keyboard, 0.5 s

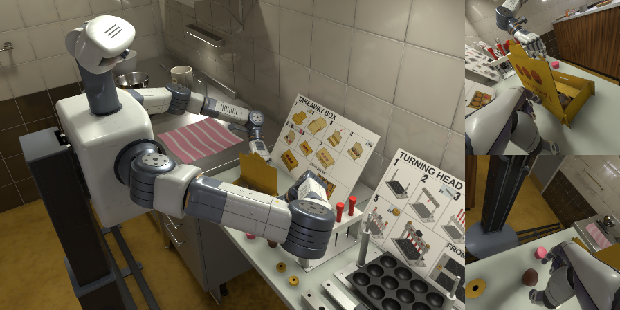R 79 886 895, 0 100 0, -89 0 46, 35, tips 15 13 125, 15 82 126, 6 44 74, -10 40 66, -21 39 59. L 24 912 1212, -22 94 -26, -38 16 91, 54, tips 15 0 124, 15 -95 126, 6 -43 74, -10 -40 66, -22 -39 59. Base. Camera 953, -3 55 83, 100 6 0

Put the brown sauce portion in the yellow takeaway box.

R> a2 f39 s1 x1
